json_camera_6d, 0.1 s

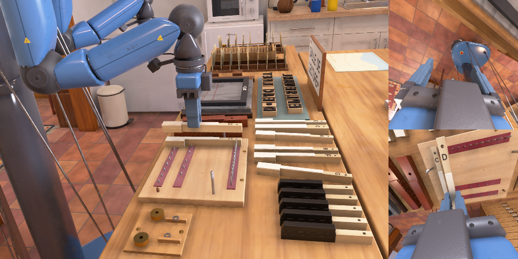R 0 -22 779, 8 90 43, -17 44 -88, 14. L -161 -264 1244, 9 90 43, 17 41 -90, 94. Base. Camera 1294, -9 -90 -43
{"right": {"position": [0.000, -0.022, 0.779], "rotation": [0.982, 0.008, -0.190, -0.174, 0.439, -0.881], "gripper": 0.014}, "left": {"position": [-0.161, -0.264, 1.244], "rotation": [0.981, -0.152, 0.118, 0.171, 0.410, -0.896], "gripper": 0.094}, "base": [0.000, 0.000, 0.000]}

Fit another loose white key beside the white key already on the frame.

{"right": {"position": [-0.001, -0.005, 0.785], "rotation": [0.982, 0.007, -0.190, -0.174, 0.439, -0.882], "gripper": 0.009}, "left": {"position": [-0.161, -0.264, 1.244], "rotation": [0.981, -0.152, 0.118, 0.171, 0.410, -0.896], "gripper": 0.094}, "base": [0.000, 0.000, 0.000]}
